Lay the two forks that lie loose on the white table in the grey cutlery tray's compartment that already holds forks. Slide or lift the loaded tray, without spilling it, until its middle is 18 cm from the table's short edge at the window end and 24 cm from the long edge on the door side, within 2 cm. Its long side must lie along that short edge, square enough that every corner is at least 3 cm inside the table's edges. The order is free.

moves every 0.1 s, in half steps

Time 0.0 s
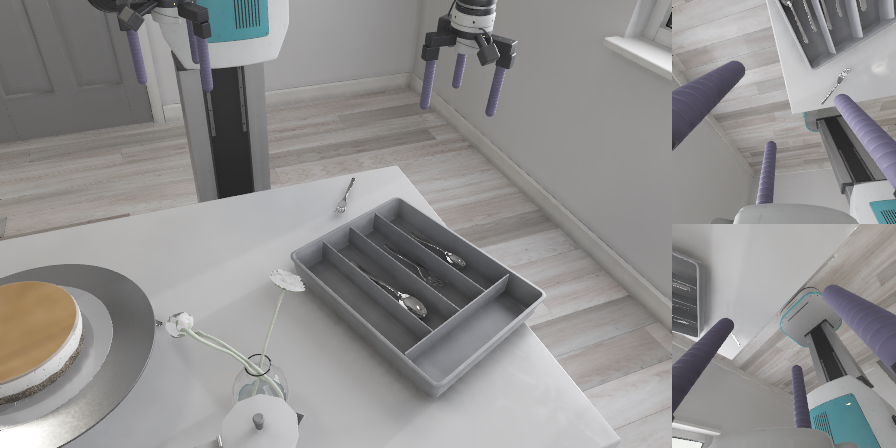C540 R437597462500600500406500465116e349511501 L558607466500600500406500465116e513506546

R500498503 L500498503500500500479
L489506502
L470520500497502500460
L449536497496504501460
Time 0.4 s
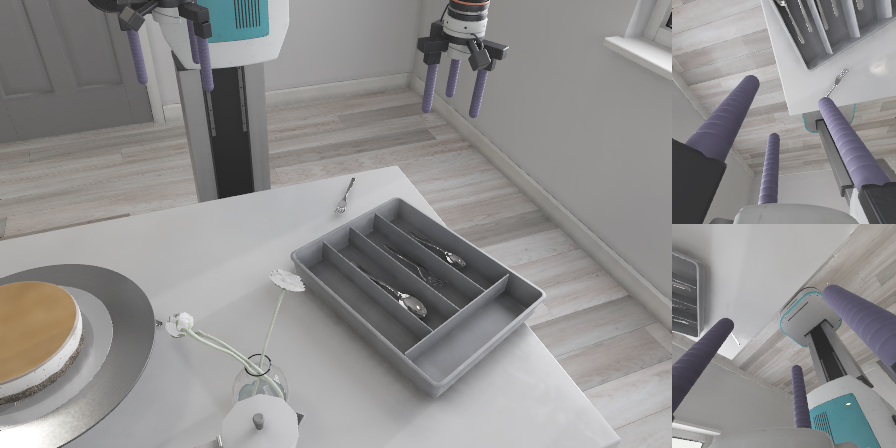C540 R437597462500600500406500465116e349511501 L554611466500600499406499466067e512506546

L432550496496504501463
L425558497494504500500
L421560495493506501488
L418562495493506504500
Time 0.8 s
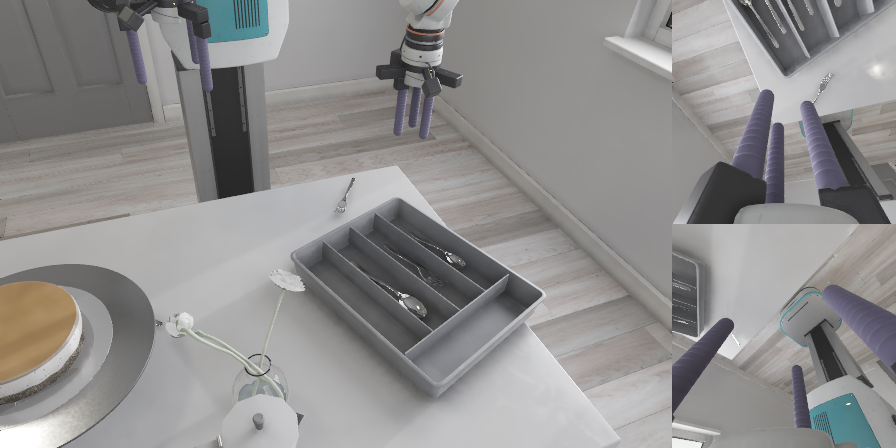C540 R437597462500600500406500465116e349511501 L537624465499600495405497470038e506506544

L419564497494504502500
L422566497493504501500
L422566494493506501500
L424568495494506502500
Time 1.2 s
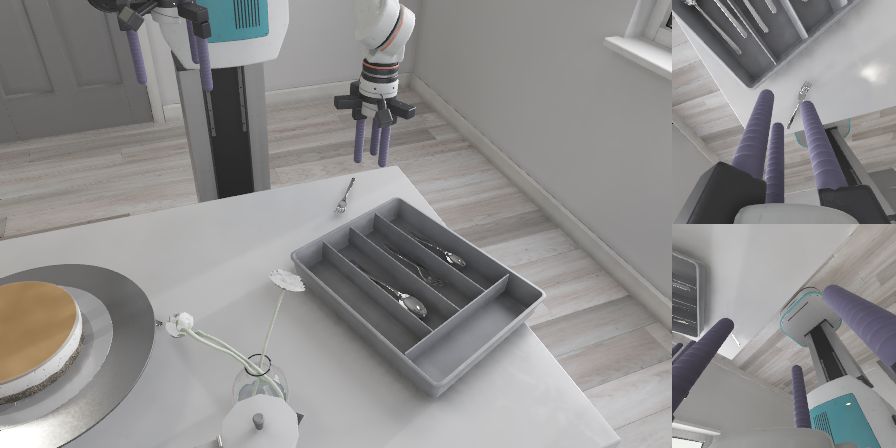C540 R437597462500600500406500465116e349511501 L519639463498600491404495474038e500508539

L428572497494504502500
L439574498494504502500
L451574498494504502500
L467562499496502501500
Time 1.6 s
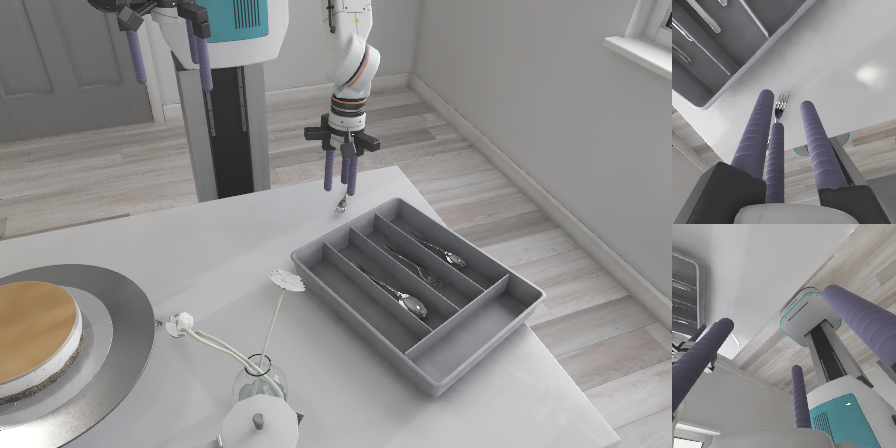C540 R437597462500600500406500465116e349511501 L507656462496599488403493477038e497515531

L484544500
L493524501
L499508501
hold
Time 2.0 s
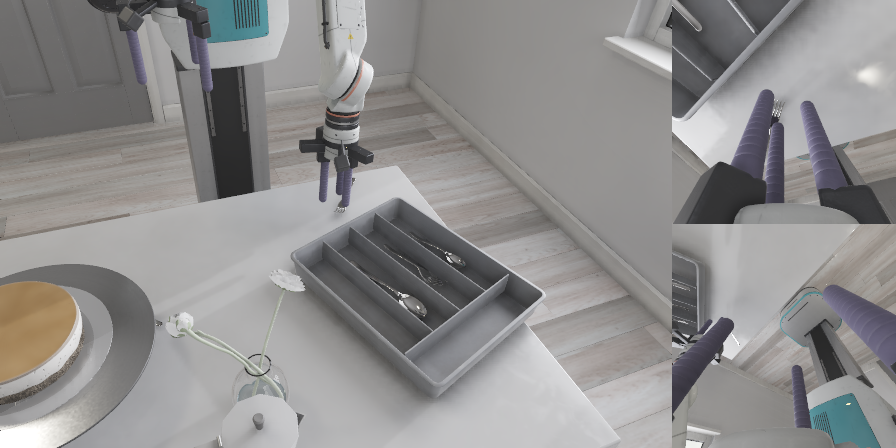C540 R437597462500600500406500465116e349511501 L505661462496599487403493477038e497518528

hold
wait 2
L501498504
hold
L501496504
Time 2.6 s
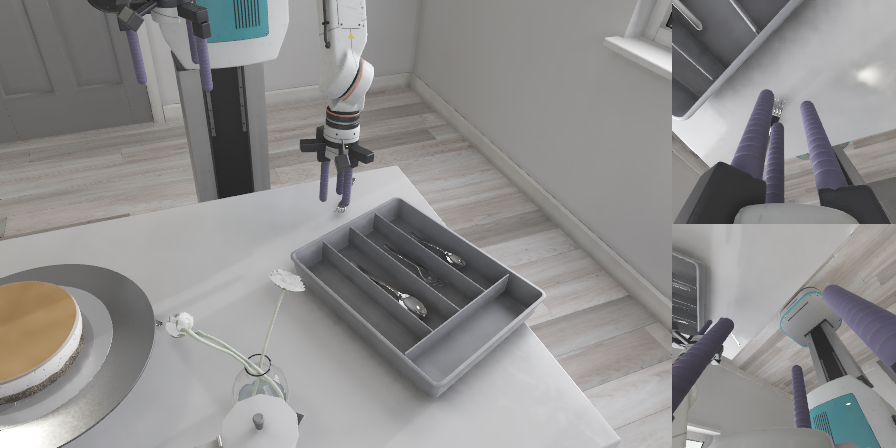C540 R437597462500600500406500465116e349511501 L505661462496599487403493477038e497518528

hold
hold
L501502501
L503514500500498500500
